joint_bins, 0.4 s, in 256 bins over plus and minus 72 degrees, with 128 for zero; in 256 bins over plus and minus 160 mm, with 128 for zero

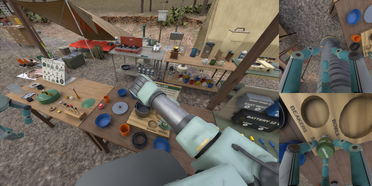R joints 89 -19 136 105 92 54 157, 415 -309 78, 0 0 -100, 9 -100 0, 48, tips 0 -32 146, 28 16 146, -28 16 147. L joints 120 67 -93 123 -114 131 -19, 354 331 463, 0 0 -100, 86 -50 0, 40, tips 0 28 147, 24 -14 147, -24 -14 147. Torso joints 496. Base. Head -15 42. Camera 107 -19 758, 71 -19 -67, -26 -97 0

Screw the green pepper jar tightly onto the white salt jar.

129 128 129 129 128 127 108 100 128 127 128 129 129 128 126 129 128 128 128 128 128 128 128 128 72 128 128 128 128 128 128 128 128 128 127 128 128 128 128 128
